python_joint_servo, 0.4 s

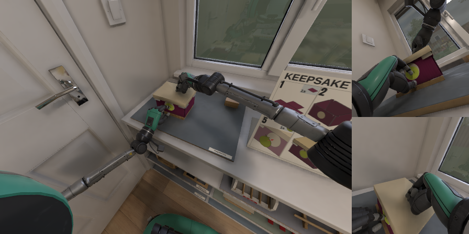R joints 86 9 -79 68 53 -26 51, 660 181 131, 12 59 -80, 85 35 39, 0, tips 21 44 80, 19 41 122, 6 44 75, -10 40 66, -22 38 60. L joints 7 41 -23 104 -116 -29 157, 579 214 51, 90 -26 -34, -36 -1 -93, 9, tips 15 -28 124, 17 -62 124, 7 -43 69, -10 -41 61, -22 -40 55. Torso joints 173. Base. Camera 176 26 457, 65 24 -72, 28 -96 -6
right.servo_j([1.494, 0.165, -1.387, 1.191, 0.917, -0.459, 0.896])
right.gripper.move(0.000)
right.move_thumb(0.021, 0.044, 0.080)
right.move_index(0.019, 0.041, 0.122)
right.move_middle(0.006, 0.044, 0.075)
right.move_ring(-0.010, 0.040, 0.066)
right.move_little(-0.022, 0.038, 0.060)
left.servo_j([0.116, 0.719, -0.397, 1.808, -2.032, -0.514, 2.738])
left.gripper.move(0.009)
left.move_thumb(0.015, -0.028, 0.124)
left.move_index(0.017, -0.062, 0.124)
left.move_middle(0.007, -0.043, 0.069)
left.move_ring(-0.010, -0.041, 0.061)
left.move_little(-0.022, -0.040, 0.055)
torso.move(0.173)
base.move(0.000, 0.000, 0.000)

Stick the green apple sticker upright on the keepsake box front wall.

right.servo_j([1.490, 0.161, -1.393, 1.182, 0.922, -0.458, 0.890])
right.move_thumb(0.022, 0.045, 0.081)
right.move_index(0.018, 0.038, 0.120)
right.move_middle(0.006, 0.044, 0.074)
right.move_ring(-0.010, 0.040, 0.067)
right.move_little(-0.022, 0.039, 0.060)
left.servo_j([0.122, 0.717, -0.398, 1.804, -2.031, -0.512, 2.738])
left.gripper.move(0.018)
left.move_thumb(0.015, -0.027, 0.124)
left.move_index(0.014, -0.076, 0.126)
left.move_middle(0.007, -0.042, 0.072)
left.move_ring(-0.010, -0.041, 0.064)
left.move_little(-0.021, -0.039, 0.059)
